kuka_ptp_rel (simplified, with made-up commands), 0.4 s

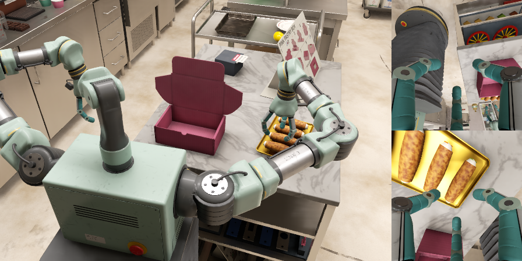R joints 98 53 -87 87 -128 123 7, 529 -363 96, 0 1 -100, -96 27 1, 62, tips 0 -39 146, 34 19 147, -34 19 146. L joints 133 60 -121 114 -80 89 34, 407 252 158, -3 -34 -94, 97 23 -12, 60, tips 0 38 146, 33 -19 147, -33 -19 147. Torso joints 247. Base. Camera -475 -298 867, 76 18 -62, 23 -97 0

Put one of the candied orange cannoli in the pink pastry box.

R: PTP_REL {A1 0.30, A2 0.49, A3 0.17, A4 1.32, A5 -0.07, A6 0.31, A7 0.66}
L: PTP_REL {A1 0.60, A2 0.74, A3 0.01, A4 0.86, A5 -0.21, A6 0.22, A7 0.25}
L: GRIP(60.6)
SET_base({forward 49.7, left -30.1, turn_left -0.14})
